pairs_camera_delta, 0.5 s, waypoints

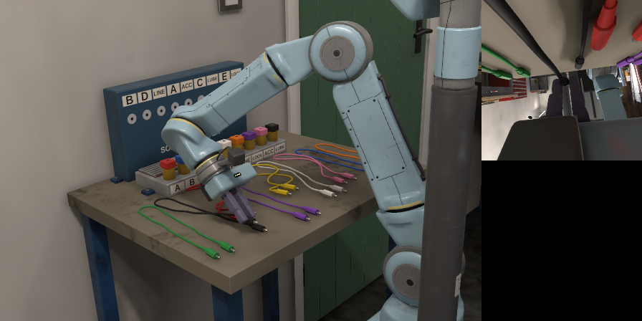R 4 102 1066, 55 82 -18, 64 -27 72, 11. Camera 504, -5 -94 -34

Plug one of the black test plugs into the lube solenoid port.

position x=+68 y=-89 z=+74 rotation rx=+5.0 ry=-31.4 rz=+15.8 grip=-11
